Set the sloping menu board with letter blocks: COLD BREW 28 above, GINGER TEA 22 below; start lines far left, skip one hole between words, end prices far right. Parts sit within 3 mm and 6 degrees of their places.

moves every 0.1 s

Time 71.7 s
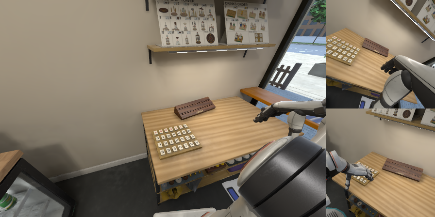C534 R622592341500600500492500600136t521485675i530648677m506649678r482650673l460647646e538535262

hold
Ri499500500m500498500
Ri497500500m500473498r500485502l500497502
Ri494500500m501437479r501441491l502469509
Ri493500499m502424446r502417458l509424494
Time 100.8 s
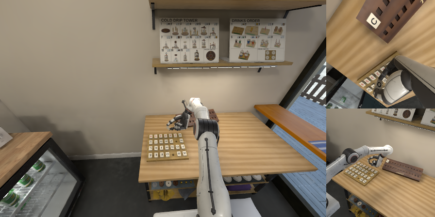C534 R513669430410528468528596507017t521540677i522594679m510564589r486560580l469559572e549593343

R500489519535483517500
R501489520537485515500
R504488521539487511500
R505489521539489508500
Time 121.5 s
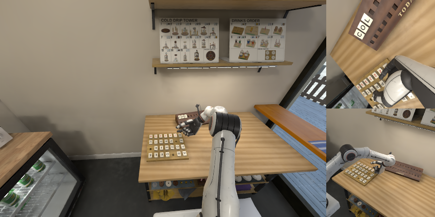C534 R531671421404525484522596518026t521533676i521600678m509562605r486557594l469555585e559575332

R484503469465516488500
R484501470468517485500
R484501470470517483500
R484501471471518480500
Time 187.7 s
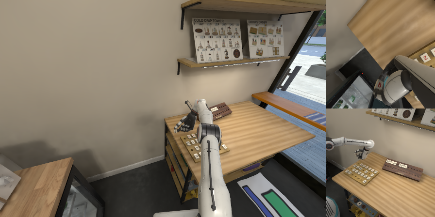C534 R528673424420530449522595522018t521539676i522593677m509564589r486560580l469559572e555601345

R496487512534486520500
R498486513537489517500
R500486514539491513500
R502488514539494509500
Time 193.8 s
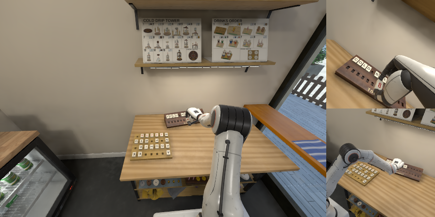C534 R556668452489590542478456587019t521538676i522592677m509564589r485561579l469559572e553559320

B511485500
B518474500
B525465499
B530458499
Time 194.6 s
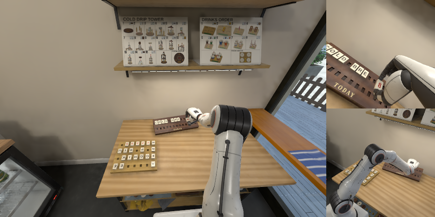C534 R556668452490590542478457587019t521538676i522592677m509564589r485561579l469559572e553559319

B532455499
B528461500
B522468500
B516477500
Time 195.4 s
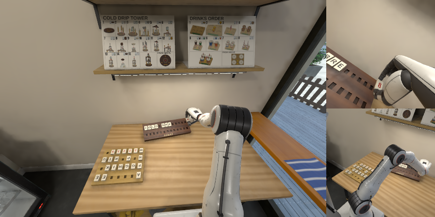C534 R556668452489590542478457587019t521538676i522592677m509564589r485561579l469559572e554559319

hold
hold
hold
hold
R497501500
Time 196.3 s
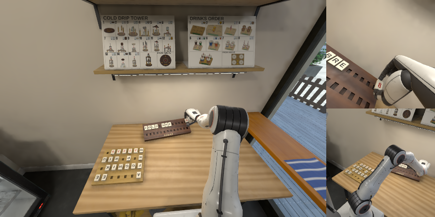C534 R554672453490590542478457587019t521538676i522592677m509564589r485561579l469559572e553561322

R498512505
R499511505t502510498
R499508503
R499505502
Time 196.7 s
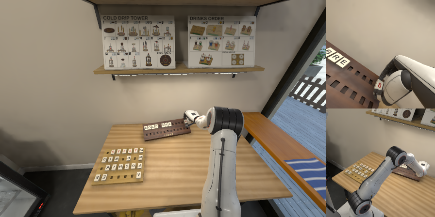C534 R553677455490590542479457588019t521538676i522592677m509564589r485561579l469559572e553564325

R499503501
hold
R500500499
hold
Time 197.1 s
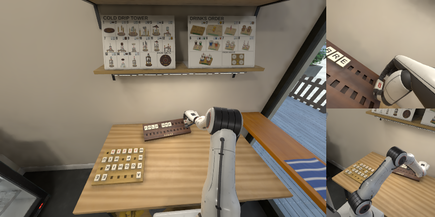C534 R553678456490590542479457588019t522538676i522592677m509564589r485561579l469559572e553565326

hold
Rt501508499i501492498
Rt500503500i500497500
Rt500499500i500501500l500500501
Rt500499500i500501500l500500501
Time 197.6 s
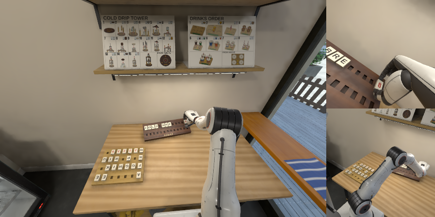C534 R553678456490590542479457588021t522537677i522594677m509564589r485561579l469559573e553565326

Rt500498500i500501500l501500500
Rt500497500i500502500l501500500
hold
Rt500497500
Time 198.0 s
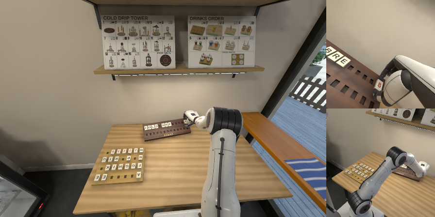C534 R553678456490590542479457588025t521534676i522596677m509564589r485561579l469559573e553565326

Rt500497500
hold
R500498499
R500494497
R501488495i500501500m500499504r501499502l500499502
R501476492500499501500i500502500m500498509r501497508l501496504
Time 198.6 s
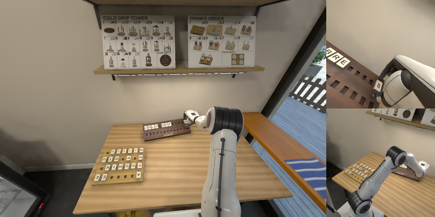C534 R553676455490590542479457588026t521532676i522596677m509564590r486561580l469559573e553564324

R500467491500499504500i500503500m500497511r501498505l500498504
R494465488498498513500i500503501m500499509r501496506l501498508
R487470486495496523500m500500506r500497505
R481480484491495531500l501499505
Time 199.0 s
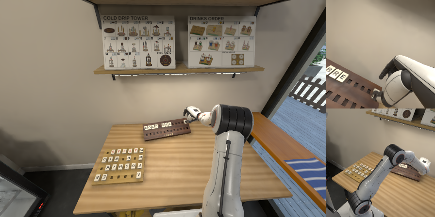C534 R551664451477589541483455588027t521532676i522600678m509561602r487557587l469556580e554558319

R478487483486493535500m499501503r499500503l501500503
R476493482481492535500r499500502
R476497483477492534500r500501502
R475500484473492531500r500501502
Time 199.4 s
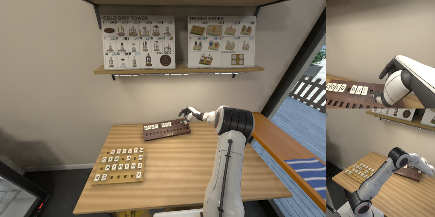C534 R536658442429569513494475597028t521532676i522601678m508562605r486556592l470555585e559564323

R474502484469493527500r500501502
R474502484466494523500
R473503484464494519500
R472505484462495514500
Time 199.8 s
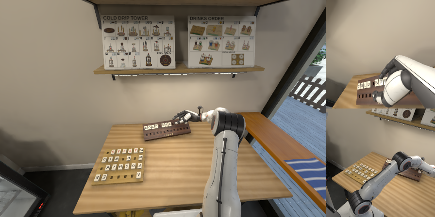C534 R525657434411542482488515598028t521532676i522601678m508562605r486557594l470555585e561574331

R471505484461496510500
R472505483460498506500
R472505482459499502500
R472505481459500497500
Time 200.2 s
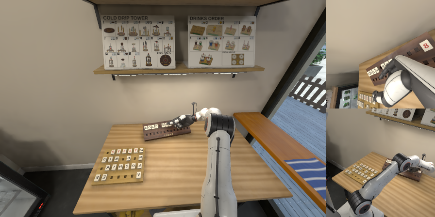C534 R512658425408510462480571567028t521532676i522601678m508562605r486557594l470555585e557580336

R472505481459502493500
R473504481461503490500
R473504480461504486500
R474503480464506483500
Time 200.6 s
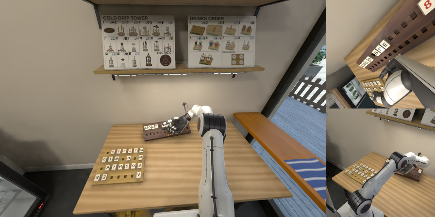C534 R500660417406501466496599514028t521532676i522601678m508562605r486557594l470555585e549580337

R475502481466507481500
R474501480467509478500
R475502481470510476500
R474501481473511474500
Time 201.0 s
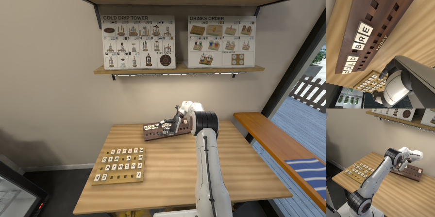C534 R489662409404518477525590464028t521532676i522601678m508562605r486557594l470555585e540576336

R474501482475512472500
R474501482477513471500
R475502482480514471500
R474503483483515470500
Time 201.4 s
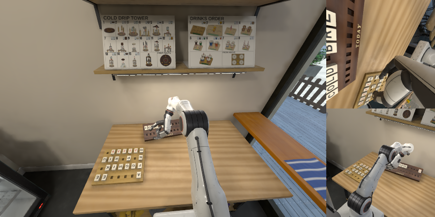C534 R479664402415551486545555430028t521532676i522601678m508562605r486557594l470555585e529574334

R473503483485517469500
R472504482487518468500
R472506483489518468500
R473508484492519469500
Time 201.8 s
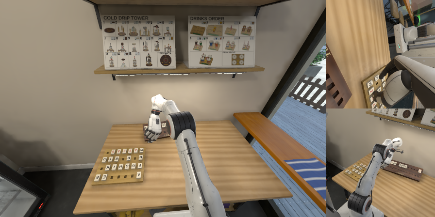C534 R470667397441580492543522412028t521532676i522601678m508562605r486557594l470555585e516576333

R472511484494520468500
R473515484496520470500
R476520486499518473500
R482525489500514479500
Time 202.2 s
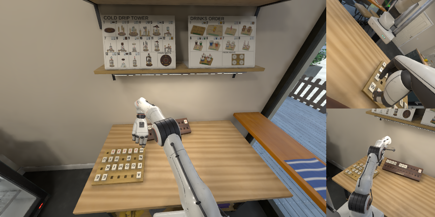C534 R460676390489599497516499401028t521532676i522601678m508562605r486557594l470555585e502587334

R490528493501509488500
R497523497501504496500
R500515499500501500500
R501507500
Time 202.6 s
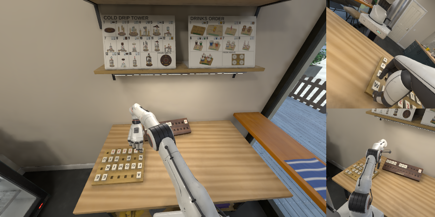C534 R457686388501600497507497400028t521532676i522601678m508562605r486557594l470555585e497594335

R502503500
hold
hold
hold
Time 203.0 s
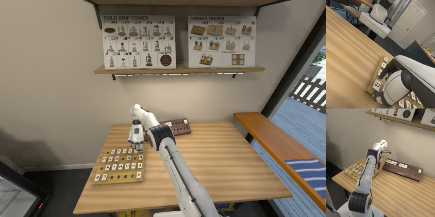C534 R458687388501600498508498400028t521532676i522601678m508562605r486557594l470555585e498594335

hold
hold
hold
R502499499
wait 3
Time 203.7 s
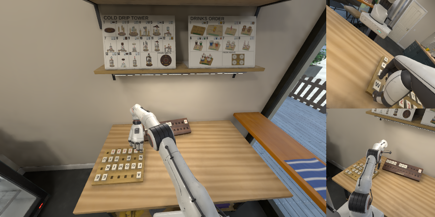C534 R458687388500600498508498400028t521532676i522601678m508562605r486557594l470555585e498594335

R501500496t500501500i500498500
R501501494501500500500t500505499i500494499m500500499r500500498l500500499
R501501495t500501500i500498500m500500501r499500500l501500500
R501501498t500505500i500495499m500500499r500500499l500500499
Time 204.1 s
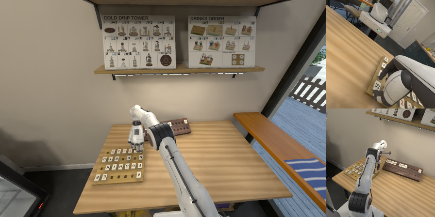C534 R458688387501600498508498400024t521534676i522598678m509562605r486557593l470555584e498592334

R501505499t500499501i499501500m500500501r500500501l500500501
R501509499
R501510499
R501507500
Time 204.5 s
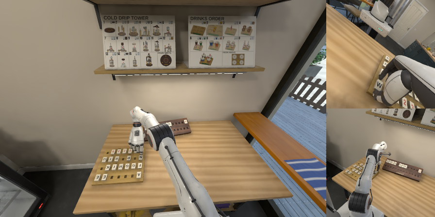C534 R458692387501600498508498400024t521534677i522598678m509561605r486557594l470555585e497594335

R501503500
hold
hold
Rt500507500i500495500
Rt500512500i500490500
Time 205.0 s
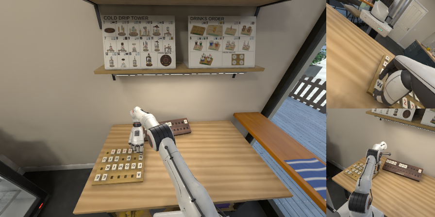C534 R458692387501600498508498400024t521535677i522598678m509561605r486557594l470555585e497595335

R502502499t500502499i500495500
Rt500506498i500496499m500500499r500500499l501500498
Rt500511497i501494498m500500496r500500496l501500496
Rt501515496i502491497m500500495
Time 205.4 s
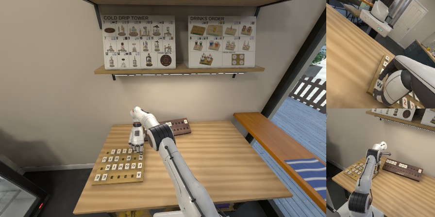C534 R458692387500600498507498400022t521535677i521595678m509562605r486557593l470555584e497594335

R501501499m500500495r500500496l501501496
R501499499t501514497m500500495r500500496l501501496
R501495498m500500496r500500496
R502490498m500500496r500501496l500501497
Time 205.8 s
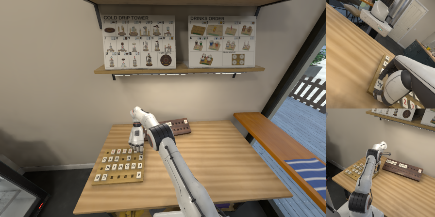C534 R458692387501600498507498400020t521537677i522594677m509562598r486557587l470556579e498594335

R502480499i501491498m500500496r500501496l500501497
R501470499500499500500m500500496r500501496l500501497
R504461501500496505500m500500496r499501497l500501497
R509457504499491513500m500501497r499501497l500501497
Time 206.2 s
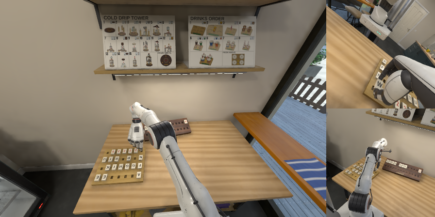C534 R458679387497600499511499401017t521539676i522594677m509562592r486558582l470558574e500587332

R515459507498487521500
R519467509499483527500m500502498r500502499l500501499
R521477511501481531500
R520483512503481532500
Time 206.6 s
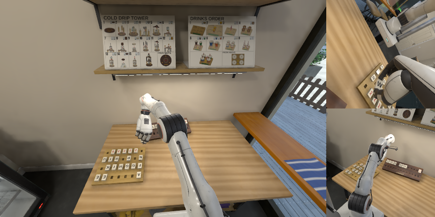C534 R462666390466594494530505405018t521539676i522594677m509564589r486559580l469559572e510576331

R520487512506481532500i501490498r499502499
R520489512508482532500
R519491512510483531500
R518493512512484531500
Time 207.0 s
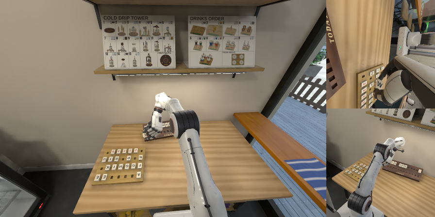C534 R469658396424563485547537420018t521539676i522594677m509564589r485561579l469560572e522573332

R518494513515485532500
R518495513518486531500
R518496513521488530500
R517496513523489529500
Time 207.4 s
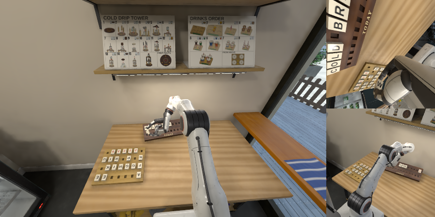C534 R475655402406525477534576444018t521539676i522594677m509564589r485561579l469560572e532573334

R517496514525490528500
R516497514527492527500
R516497514529494526500
R515496514531496523500
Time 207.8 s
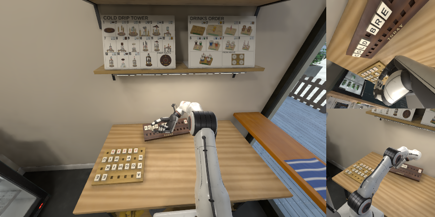C534 R482652408406495467501599483018t521539676i522594677m509564589r485561579l469560572e540576336

R516496514534497521500
R516495515536499518500
R517494515537501515500
R517494514538503512500
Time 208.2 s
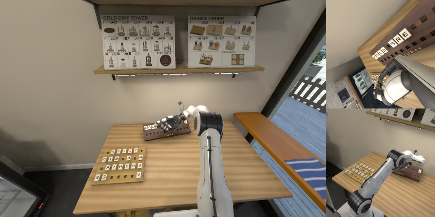C534 R489650415410488457472590535018t521539676i522594677m509564589r485561579l469560572e547578336

R517494514539505508500
R517493514539507505500
R517493512538508501500
R518494512538509497500
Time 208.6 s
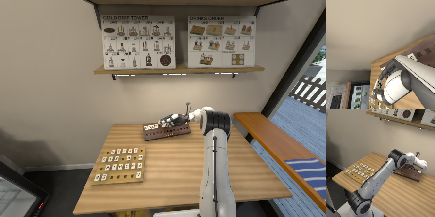C534 R497648421408505461469551580018t521539676i522594677m509564589r485561579l469560572e551573333

R517494511537510493500
R517495511536511490500
R516495510534511486500
R516496510532512482500
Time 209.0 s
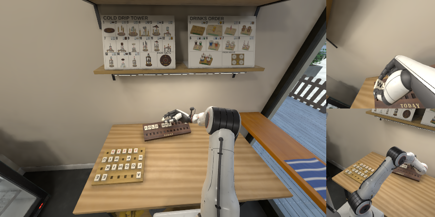C534 R505648428407534485486503599018t521539676i522594677m509564589r485561579l469560572e552565326

R516497509530512478500
R514499509527512474500
R513501511523512470500
R512504511519512468500
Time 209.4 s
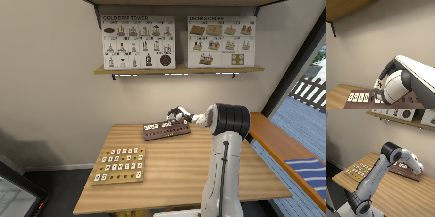C534 R513650436428566522496465593018t521539676i522594677m509564589r485561579l469560572e549554315

R511508511514510466500
R510512512510508466500
R508517512506506469500
R507526511503505472500
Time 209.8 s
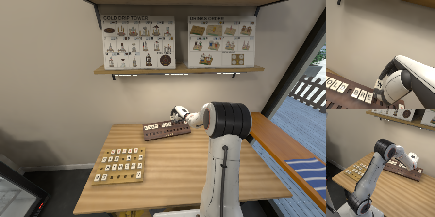C534 R521656443469586541486453587018t521539676i522594677m509564589r485561579l469560572e542550311

R505532508501503478500
R502535504500502486500
R500529502500501494500
R499520502
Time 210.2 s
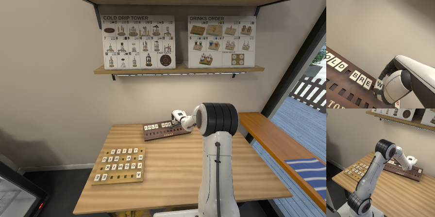C534 R523671446489590541478457588018t521539676i522594677m509564589r485561579l469560572e540555317

R498510502
R498503500
R499500499
hold
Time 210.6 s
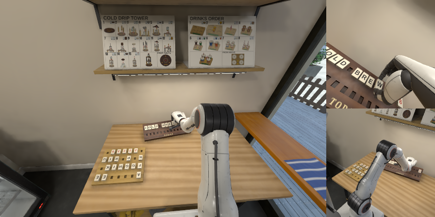C534 R523674446490590542478457588018t521539676i522594677m509564589r485561579l469560572e539556319

hold
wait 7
R499500501
R498501502500501501500
R499502502
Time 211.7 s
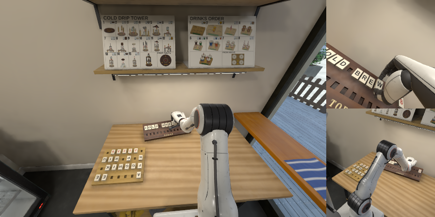C534 R522675447489590542479457588018t521539676i522594677m509564589r485561579l469560572e539557319

R500503501
R500505502
R499506502
R499505502
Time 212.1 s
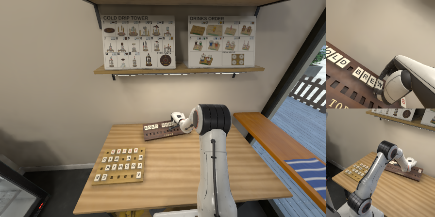C534 R522677448489590542479457588018t521539676i522594677m509564589r485561579l469560572e539558321

R500503501
hold
hold
hold
Rt500505499i500494499
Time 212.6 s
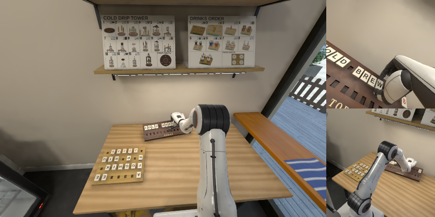C534 R522678449489590542479457588018t521539676i522594677m509564589r485561579l469560572e539559322

Rt500499500i500499500
Ri500501500
Rt500499500i500502500
Rt500498500i500502500
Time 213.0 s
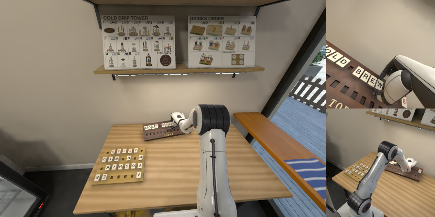C534 R522678449489590542479457588021t521537676i522596678m509564589r485561579l469560572e539559322

Ri500502500
Rt500498500
Rt500497500i500502500m500498507r500499502l500500503
Ri500502500m500499508r500497509l501497507
Rm500500508r500498506l502495506
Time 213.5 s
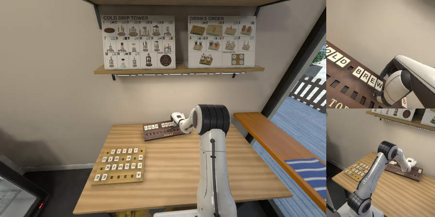C534 R522678449489590542479457588025t521534676i522599678m509562595r485559583l469558576e539559322

R500497498i500501500m500499509r501496506l501498506
R501492496m500499507r501498505l500501504
R502483494m500499505l500501504
R502472492m500500503r500500503
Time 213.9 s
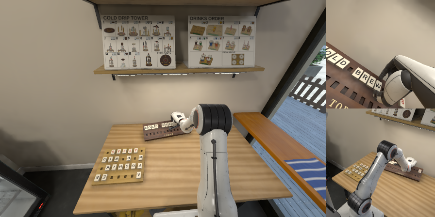C534 R522675447489590542479457588026t521533676i522600678m509561604r486556591l469557582e539557320

R500462491500500504500i499500500r499501502
R496457490501499511500r499501502l501499501
R493460490501497520500
R490471487498494528500
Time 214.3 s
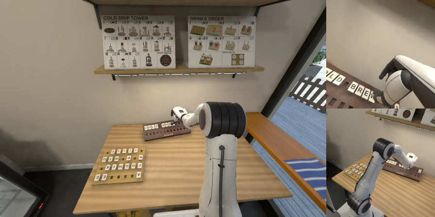C534 R520657444475587543485452587026t521533676i521600678m509561605r486557593l470556584e541550311

R487480485495492533500
R485487485490490536500
R483491485485488537500
R483495485480486535500
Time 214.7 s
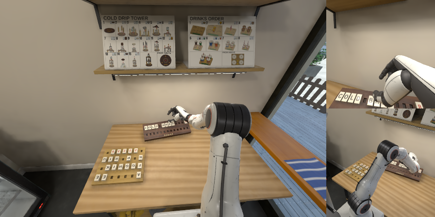C534 R511650437431567526496461592026t521533676i521600678m509561605r486557593l470556584e547554315

R482498486477485532500
R482500487473485528500
R481501487469485524500
R480502488467486519500
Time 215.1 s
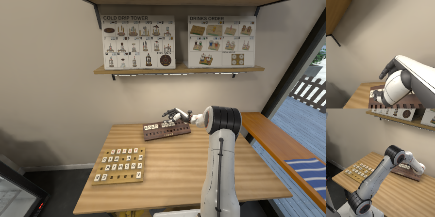C534 R501648429407535488486497599026t521533676i521600678m509561605r486557593l470556584e551565326

R480504488465487515500
R479504487463487511500
R479504486462488506500
R479505486462490501500
